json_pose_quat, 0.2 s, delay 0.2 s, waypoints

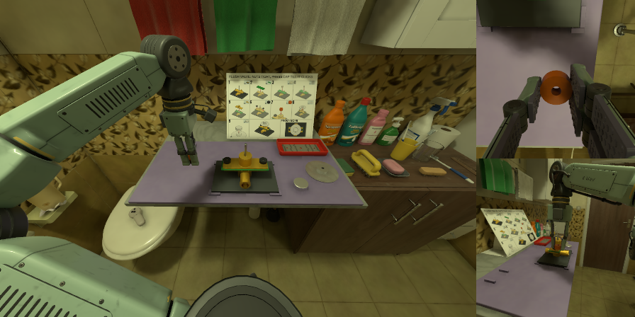R 589 168 144, 1 -1 -100, -100 -7 0, 28. Base. Camera 240 6 438, 76 6 -65, 7 -100 0
{"arm": {"position": [0.589, 0.168, 0.144], "rotation": [0.000, 0.731, -0.682, 0.004], "gripper": 0.028}, "base": [0.000, 0.000, 0.000]}

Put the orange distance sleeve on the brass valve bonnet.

{"arm": {"position": [0.611, 0.098, 0.202], "rotation": [0.000, 0.731, -0.682, 0.002], "gripper": 0.013}}
